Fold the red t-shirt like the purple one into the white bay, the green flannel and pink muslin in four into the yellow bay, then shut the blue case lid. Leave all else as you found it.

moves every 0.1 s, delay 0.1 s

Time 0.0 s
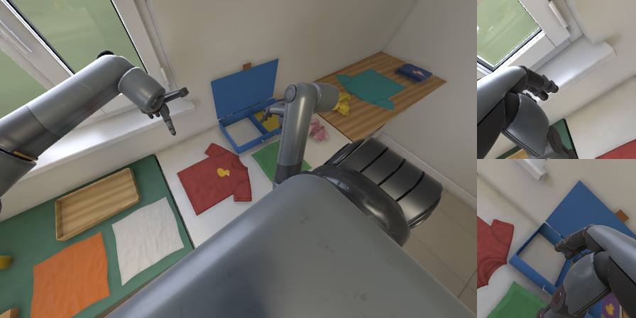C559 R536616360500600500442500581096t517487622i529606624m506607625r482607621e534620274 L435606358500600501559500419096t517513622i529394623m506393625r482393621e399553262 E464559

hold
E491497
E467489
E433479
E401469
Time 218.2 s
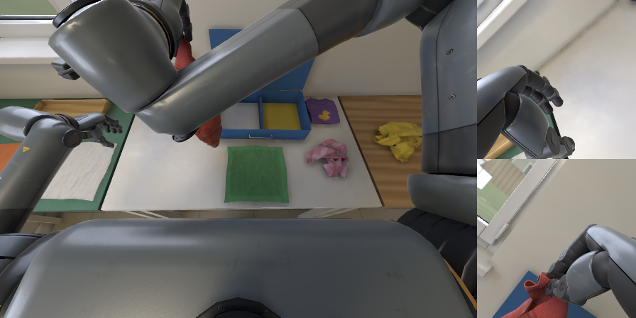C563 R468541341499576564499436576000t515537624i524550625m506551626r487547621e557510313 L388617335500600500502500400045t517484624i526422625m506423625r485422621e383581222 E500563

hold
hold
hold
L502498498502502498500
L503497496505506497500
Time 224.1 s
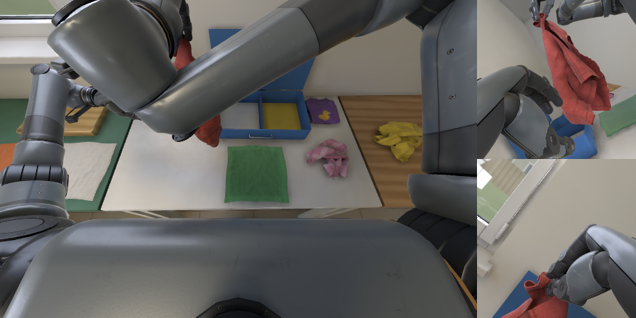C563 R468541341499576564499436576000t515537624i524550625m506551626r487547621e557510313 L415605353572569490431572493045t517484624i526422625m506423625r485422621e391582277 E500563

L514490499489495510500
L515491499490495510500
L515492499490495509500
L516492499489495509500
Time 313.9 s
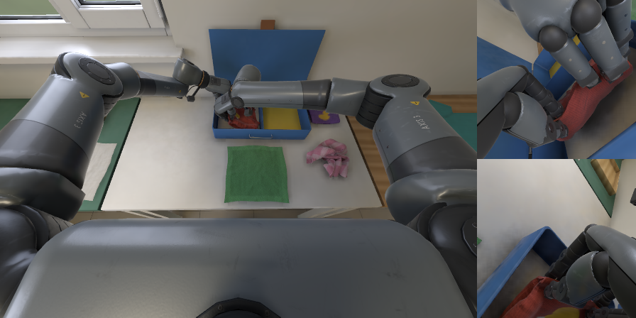C563 R488634372511596524401511501002t515533625i524551625m506552625r487549622e577559315 L487634398519595526402519503002t516465624i524447626m506445626r487453620e429551317 E500563

R501509499500497515500 L502509500500498509500
R501508499500497513500 L502508500500498507500e506500501
R502506500500498509500 L501506500500498506500e504503502
R500503500 Le501502500
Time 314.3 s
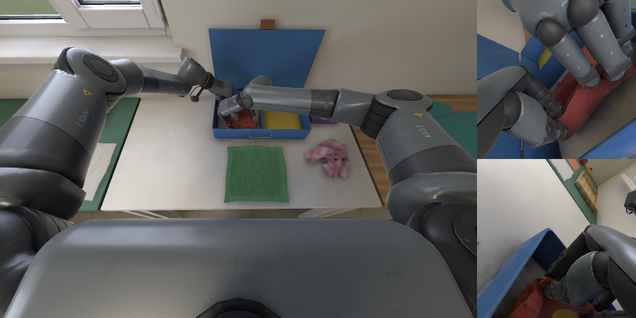C563 R488637372490597524401491496002t515533625i524551625m506552625r487548621e582565311 L487637398506596526400506500002t516465624i524447626m506446626r487453620e431549317 E500563

R499501499500500502500
L500500500
hold
Rt506537484r500496498 Lt505465484i498522490
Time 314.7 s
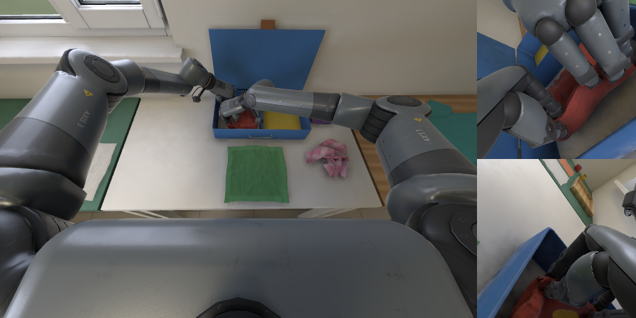C563 R488638372486596524401487495002t515533625i524551625m506552625r487548621e583566310 L487638398503596526400503499002t516465624i524447626m506446625r487453620e432550318 E500563

Rt504527489i499488495m500495496r500502499 Lt504475489i499513494m500505496r500494501
Rt502507496i501506500m500508499r499512500 L501499499t502495497i500495500m500494499r499489501
Rt502492499i501516500m500515499r498519500 Lt501509499i501487499m500489499r498480501
Rt502490499i502516499m500515499r498518500 L500499500t501512500i501485500m500487500
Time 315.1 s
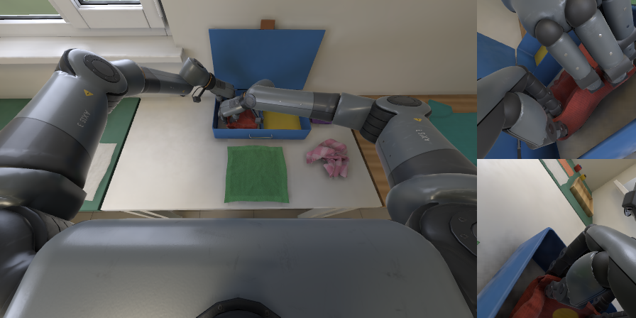C563 R488638372486596524401486495005t515534624i524555626m506557625r487555621e583566310 L487638398503596526400503499005t516464623i524443626m506441625r487445621e431550317 E500563

R500499500t502488500i502516498m500512499r499512499 Lt501514500i501485498m500489499r499490499
Rt500494500i501506499m500505500r500504499 Lt500507500i501493499m500495500r500495499
Rt500499500i500501500m500501500 Lt500502500i500499499
Lt500499500
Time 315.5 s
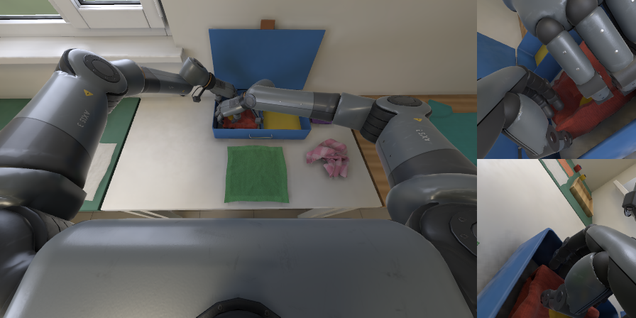C563 R488638372486596524401486495031t517523623i526571624m506570624r485570621e583566310 L487638398503596526400503499031t517477623i526429624m506430624r485432621e431550317 E500563

Lm500501500
R501499500i500499500 L501499500
hold
L501499500
R500499500 L501499499
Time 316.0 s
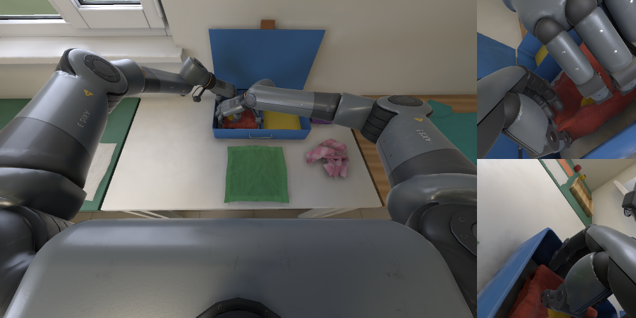C563 R488638372486596524401486495029t517524623i526569625m506570624r485569620e583566310 L488638398503596526400504499028t517476623i526430624m506431624r485430621e432550318 E500563

hold
R501498500 L500499500
L500499500
L501498500
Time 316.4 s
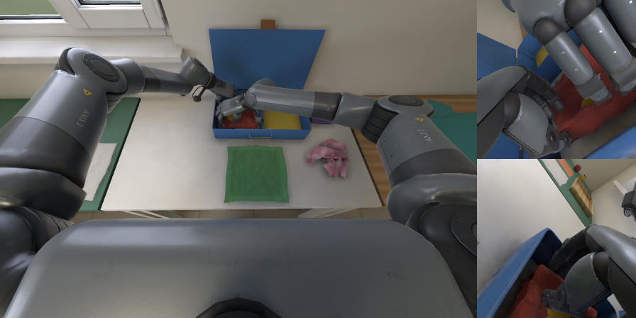C563 R489637372486596524401486495029t517524623i526569625m506570624r485569620e584566310 L488637398503596526400504499028t517476623i526430624m506431624r485430621e432549318 E500563

R500499500
hold
hold
hold
R501495499 L500496499
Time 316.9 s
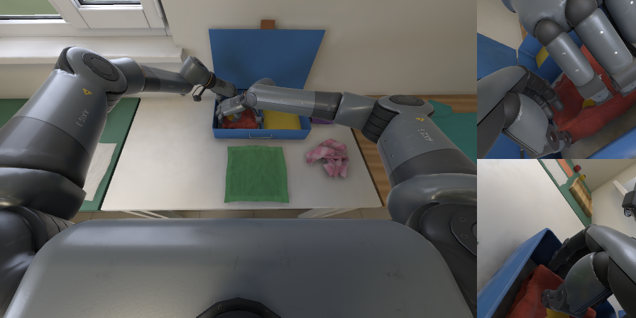C563 R489637372486596524401486495029t517524623i526569625m506570624r485569620e584566310 L488637398503596526400504499028t517476623i526430624m506431624r485430621e432549318 E500563

R501490498 L500490499
R502485498 L500484499
R502481498 L500480499
R502479498 L500479498
